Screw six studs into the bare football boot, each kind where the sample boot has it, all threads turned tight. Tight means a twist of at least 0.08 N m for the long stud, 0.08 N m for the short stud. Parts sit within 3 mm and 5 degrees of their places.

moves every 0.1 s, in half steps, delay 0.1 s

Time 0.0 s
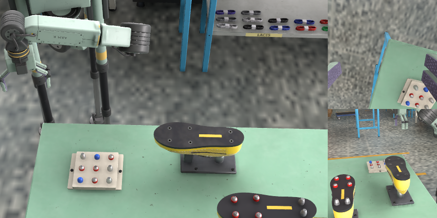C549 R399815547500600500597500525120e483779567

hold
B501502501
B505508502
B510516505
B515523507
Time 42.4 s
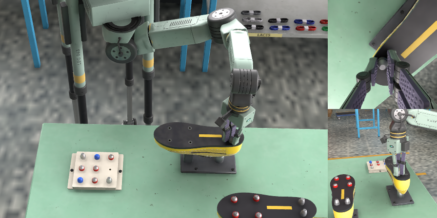C549 R559824508500600500433500575015e555788594

R500500500500500500507
hold
hold
R500496500
R500480500
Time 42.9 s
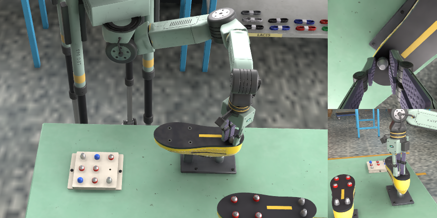C549 R560824508500600500433500575022e555788594

R493462499500500500503
R462454492500494500500
R428458485500486500500
R405468480500484500500
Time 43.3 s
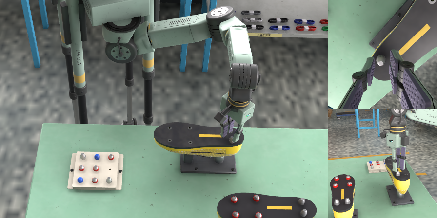C549 R554816507500600500431500573025e553783592

R398480479500484500500
R395490478501484502500
R395496478501482502500
R395500478501482502500
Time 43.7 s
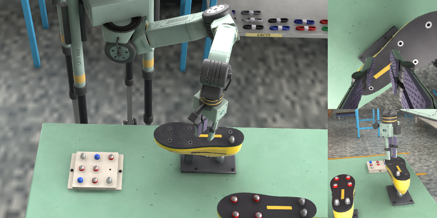C549 R533812502500600500423500564025e549778586

R395504478500482500500
R395510478500482500500e486506449
R395514478498484501500e488512444
R395520478499484503500e481506445
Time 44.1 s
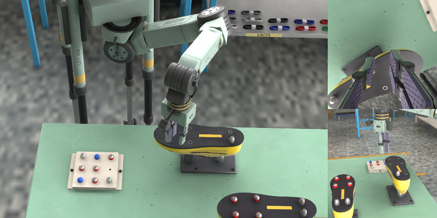C549 R510814498501600500415500553025e545777576

R398522479501482502500e480516438
R401530480501482502500e478520437
R402540478498484501500e473510442
R408548481498484501500e471508447
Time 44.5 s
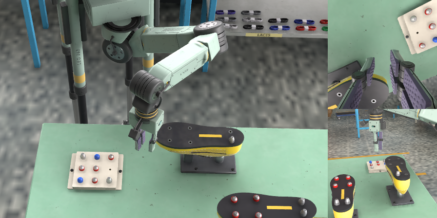C549 R489819493500600501409500542025e540779563

R411556484500482500500e476532438
R423570485500482500500e479544441
R435582486498484501500
R454580489499484503500
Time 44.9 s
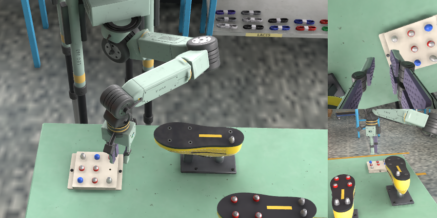C549 R471832490501600500405501530025e534785551

R472572494499484503500
R487556497498486501500
R496540500500490500500
R500520500500494500500
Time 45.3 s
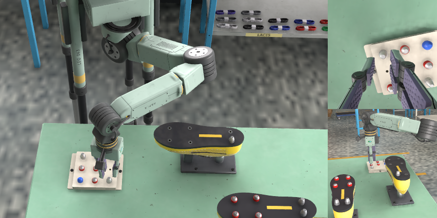C549 R466846489500600500402500520025e534789548

hold
hold
hold
hold
R500512500
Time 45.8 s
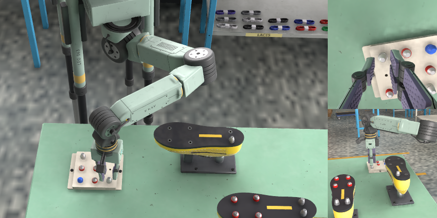C549 R466848489500600500402500518025e534789548

R500526500
R500530500
R500524500
R500516500
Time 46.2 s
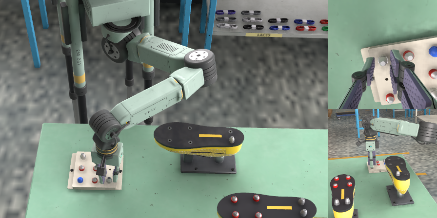C549 R466852489500600500402500518025e534792548

R500508500
hold
R500500500
R500500500500500500484
hold
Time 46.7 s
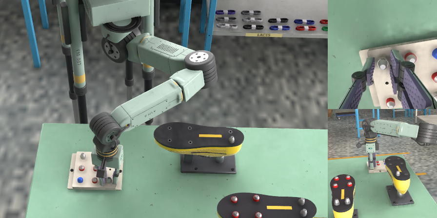C549 R466854489500600500402500518025e535792548

hold
hold
hold
hold
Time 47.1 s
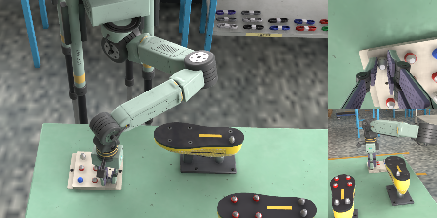C549 R466854489500600500402500518015e535792548

R500500500500500500493
hold
hold
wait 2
R500482500
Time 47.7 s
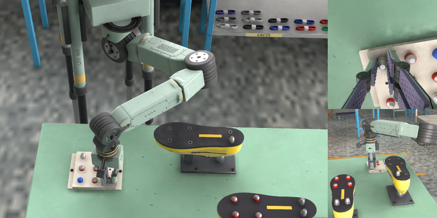C549 R466854489500600500402500518015e535792548

R500458500
R505428502500494500500
R513410504500488500500
R529404508500484500500
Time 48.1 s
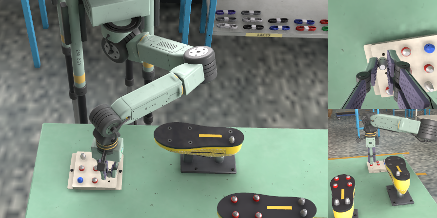C549 R467841489500600500401500514015e534786550

R542408513500484500500
R555416517500484500500
R566428521502486499500
R579436523502484499500
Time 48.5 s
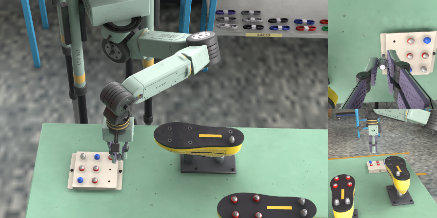C549 R478823492500600499400500503015e537778560

R584446525502484499500
R591456526502484499500
R591464526502486499500
R597470528500486500500
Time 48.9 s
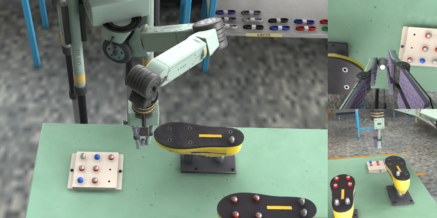C549 R497813498500600500400500491015e543776572

R596476530500486500500
R600480530500484500500
R597486528502484499500
R597492528502486499500e520512544
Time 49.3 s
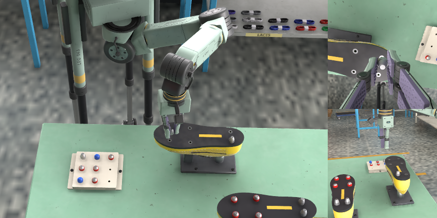C549 R518808504499600500402499480015e548777584

R597496530502486499500e520516544
R600500530499484498500
R597506530499484498500
R599510529502484499500
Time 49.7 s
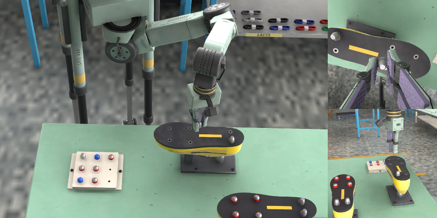C549 R538808510499600499405499469015e552780594

R597516528502486499500
R587522526499486498500
R569526522499486498500
R545524513501488497500
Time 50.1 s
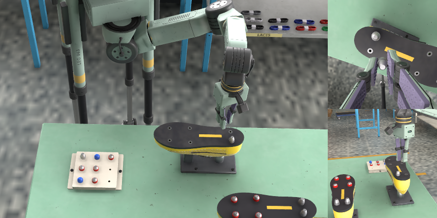C549 R556812516499600500409499460015e554783600

R524522508502490499500
R511514504
R503506501
hold
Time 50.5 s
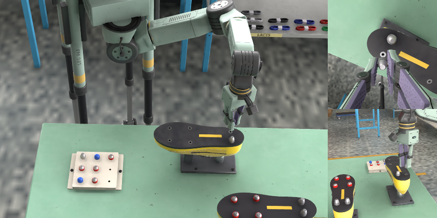C549 R560815517500600500410500456015e555785602

hold
R500510500
R497522499
R497530499
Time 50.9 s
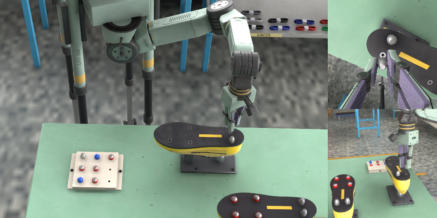C549 R560817517500600500410500456015e555785602

R500526500
R500520500498498501500
R500514500
R500510500500500500500
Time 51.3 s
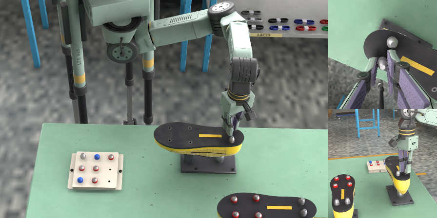C549 R559822517500600500411500455015e556788603

R500508500500504500500
R500504500500522500500
R500502500500546500500
R500502500500576500500e500498500
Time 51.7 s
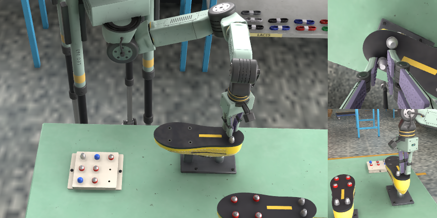C549 R560823517500600500405500470015e556789603

R500502500500596500500
R500502500500606500500e502504499
R500502500500610500500e498494501
R500502500500608500500
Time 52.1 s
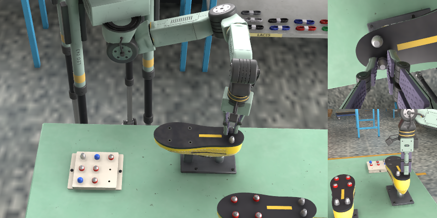C549 R560823517500600500409500543015e556789603

R500502500500608500500e498498501
R500502500500608500500e498496501
R500502500500606500500
R500500500500610500500e502504499
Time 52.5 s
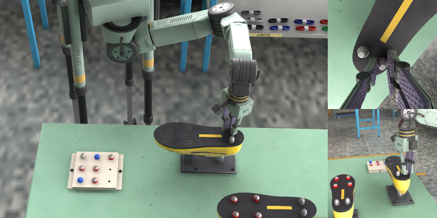C549 R559823517500600500466500594015e556789603

R500500500500610500500e498496501
R500500500500610500500
R500500500500606500500e499496503
R500500500500610500500
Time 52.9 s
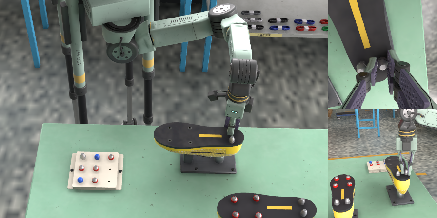C549 R559823517500600500543500590015e556789603

R500500500500610500500e503508496
R500500500500608500500
R500500500500600500500e499498503
R500500500500566500500e495486507
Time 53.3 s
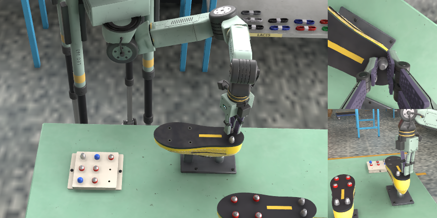C549 R559823517500600500594500534015e557791602

R500500500500524500500
hold
hold
R500500500500478500510
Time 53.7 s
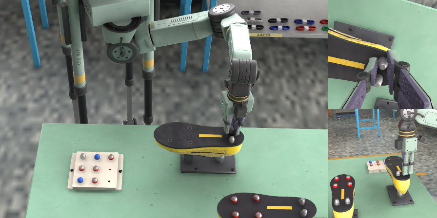C549 R559823517500600500597500523015e556789603

R500500500500454500506
R500500500500430500500
R500500500500410500500
R500500500500400500500
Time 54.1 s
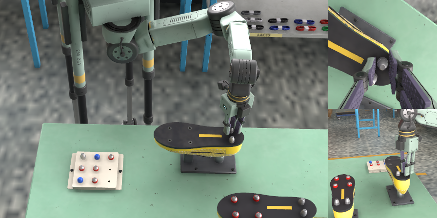C549 R559823517500600500575500566021e555786603

R500500500500398500500e487468509
R500500500500396500500
R502500499500398500500
R502500499500398500500e498496501
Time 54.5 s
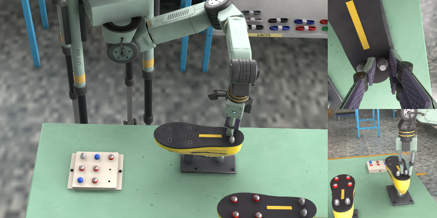C549 R559823517500600500511500599021e552780605

R500498500500398500500
R500500500500396500500e503506501
R501500502499398498500
R500502500500398500500e503506501
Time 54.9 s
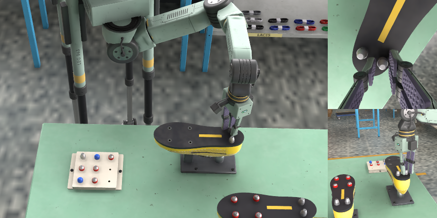C549 R559823517500600500440500580021e552780605

R500498500500398500500e504506498
R500500500500398500500e502502499
R502500499500398500500e500500500
R500500500500398500500
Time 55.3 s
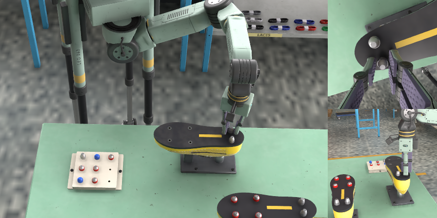C549 R560823517500600500402500519021e553780605

R500500500500398500500e498498501
R501498502500418500500e504508500
R501500502500446500487
R500500500500490500500
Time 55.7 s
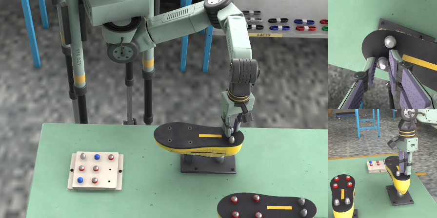C549 R560823517500600500408500460021e553780605

R500500500500534500500
R500500500500572500500
R500500500500596500500
R500500500500608500500
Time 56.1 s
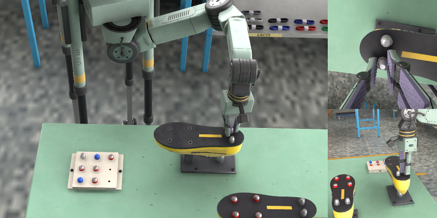C549 R560823517500600500400500504015e554784604

R500500500500610500500
R500500500500610500500
R500500500500608500500e504512496
R500500500500610500500e500500500
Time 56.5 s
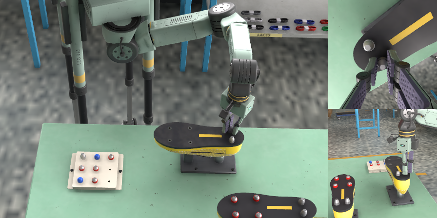C549 R560823517500600500433500574015e556789603

R500500500500608500500
R500500500500608500500e498496501
R500500500500610500500
R500500500500608500500e500502500
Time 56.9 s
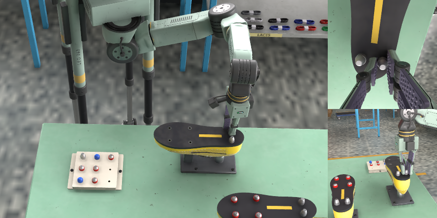C549 R559823517500600500505500600015e556789603

R500500500500610500500e497494504
R500500500500608500500
R500500500500608500500
R501500502500608500500e505514497
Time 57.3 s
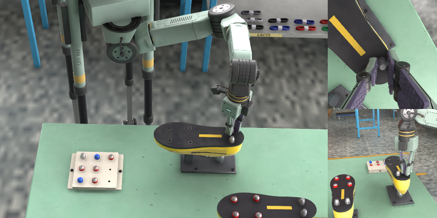C549 R559823517500600500574500567015e557791602

R501500502500604500500e498492505
R501500502500564500500
hold
hold
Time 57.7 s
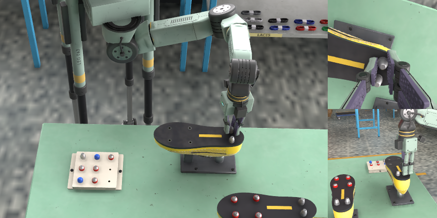C549 R559823517500600500597500523015e557790603

hold
R500500500500478500510
R500500500500454500507
R500500500500428500500
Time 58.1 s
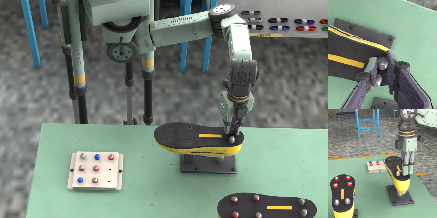C549 R559823517500600500593500538018e556789603

R500500500500408500500e488472508
R500500500500398500500
R500500500500398500500
R500500500498398501500
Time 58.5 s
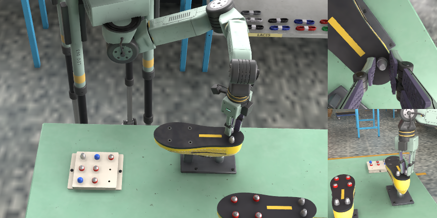C549 R559823517500600500546500589022e554783604

R500500500498398501500
R500500500500398500500e496492502
R502500499500396500500
R502500499500398500500e500500500
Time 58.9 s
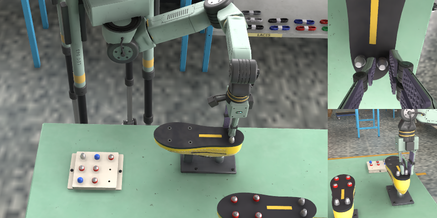C549 R559823517500600500473500596022e553780605

R501498502500400500500e502502499
R500500500500398500500e500498500
R500500500500396500500e502502499
R500500500500396500500
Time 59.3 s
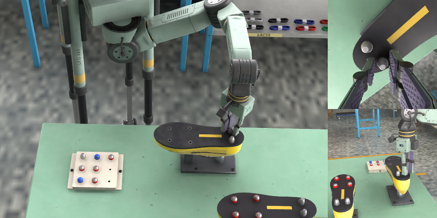C549 R560823517500600500415500553022e553780605

R500500500500396500500e502506499
R500500500500400500500
R500502500500400500500e502504499
R501498502500418500500e504508500
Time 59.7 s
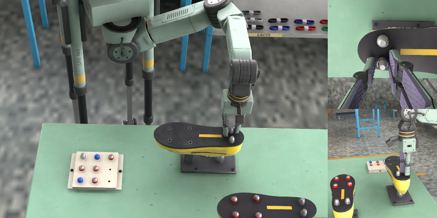C549 R560823517500600500402500482022e553780605

R500500500500442500487
R500500500500488500500
R500500500500536500500
R500500500500574500500
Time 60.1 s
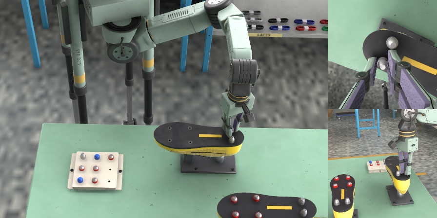C549 R560823517500600500405500470016e553782605

R500500500500598500500
R500500500500606500500
R500500500500608500493
R500500500500610500500
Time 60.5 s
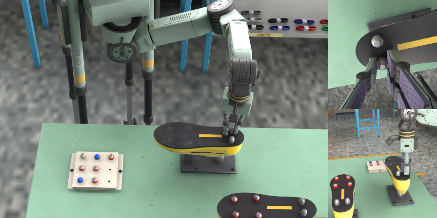C549 R560823517500600500405500532015e555786604

R500500500500610500500e502506499
R500500500500610500500
R500500500500608500500e504510498
R500500500500610500500e498494501
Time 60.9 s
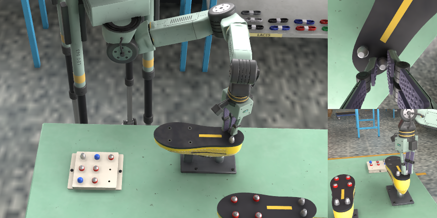C549 R560823517500600500457500590015e556789603

R500500500500610500500
R500500500500608500500e502504499
R500500500500608500500e498494501
R498500501500606500500
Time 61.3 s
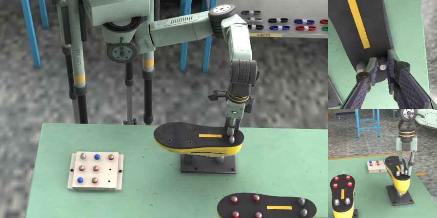C549 R559823517500600500543500590015e556789603

R500500500500610500500
R501500502500608500500e500498500
R501500502500604500500
R501500502500566500500e498496501
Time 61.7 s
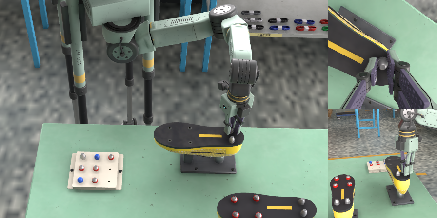C549 R559823517500600500594500534015e557790603

hold
R500500500500504500500
hold
hold
R501500502500478500510
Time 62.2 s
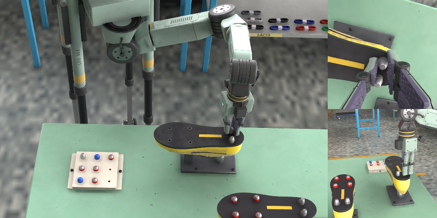C549 R559823517500600500597500523015e557790603

R501500502500454500507
R500500500500428500500
R499500498500408500500
R499500498500402500500
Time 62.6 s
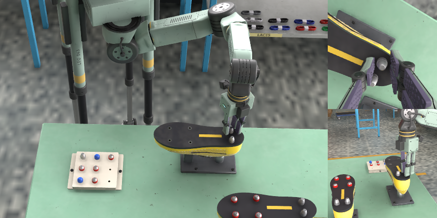C549 R559823517500600500586500552025e556788603

R500500500500398500500
R500498500500396500500e486466507
R500500500500398500500
R502500499500396500500e495488503
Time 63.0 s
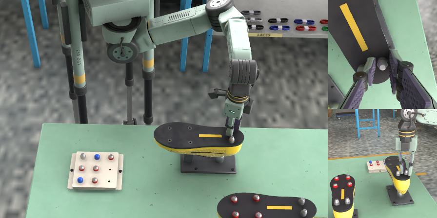C549 R559823517500600500520500598022e553780605

R502500499500398500500
R500500500500398500500e503504501
R500498500500396500500e503506501
R500500500498396501500e501502502
